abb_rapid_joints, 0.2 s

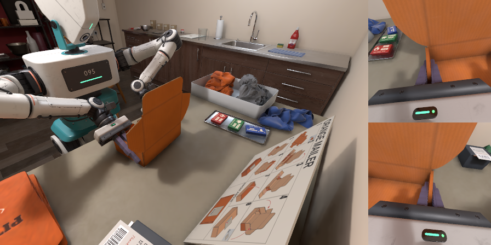R joints 107 27 -120 128 -149 79 -65, 522 -87 30, 84 4 -55, 5 -100 0, 10. L joints 117 29 -132 134 -147 77 -55, 509 142 28, 83 4 -56, 5 -100 1, 10. Torso joints 207. Base. Camera 904 -347 495, -48 67 -57, 81 59 2
T_ROB_R: MoveAbsJ [107.4,26.6,-120.3,128.3,-148.8,79.5,-64.9], vmax, fine, tool0;
T_ROB_R: g_MoveTo 9.7;
T_ROB_L: MoveAbsJ [117.3,28.7,-131.5,133.7,-147.0,76.9,-54.9], vmax, fine, tool0;
T_ROB_L: g_MoveTo 9.5;
Set_torso [207.2];
Set_base [0.0,0.0,0.0];

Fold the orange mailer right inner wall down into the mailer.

T_ROB_R: MoveAbsJ [105.7,25.3,-121.6,127.8,-152.1,80.6,-63.0], vmax, fine, tool0;
T_ROB_R: g_MoveTo 8.3;
T_ROB_L: MoveAbsJ [115.1,27.7,-133.2,133.5,-151.9,79.1,-52.5], vmax, fine, tool0;
T_ROB_L: g_MoveTo 8.6;
Set_torso [205.5];
Set_base [0.0,0.1,0.0];
